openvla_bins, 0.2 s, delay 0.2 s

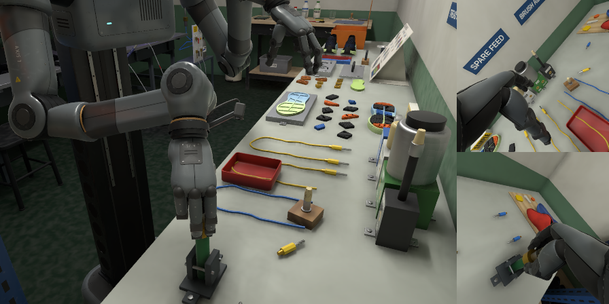R -42 113 552, -1 89 46, 10 46 -88, 27, tips 16 25 123, 25 68 125, 6 69 124, -13 40 63. L 149 -211 804, 0 89 46, -76 -30 57, 96, tips 17 13 122, 29 -106 123, 6 -107 125, -13 -41 67. Base. Camera 487, 0 -89 -46

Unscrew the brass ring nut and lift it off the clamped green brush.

128 128 128 128 51 88 32 129 131 126 127 126 127 128 126 127 128 128 127 128 128 128 128 128 128 255 128 128 128 128 128 128 128 128 128 128 128 128 128 128 128
